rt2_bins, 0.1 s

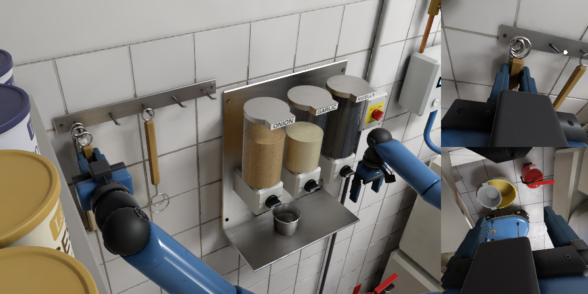R 682 -216 1011, 0 0 -100, 0 -100 0, 94. L 701 650 1465, 100 0 0, 0 -100 0, 21. Camera 14 743 1947, 71 -41 -58, -49 -87 0

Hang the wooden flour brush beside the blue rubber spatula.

0 128 128 128 128 128 128 0 128 128 128 128 128 128 254
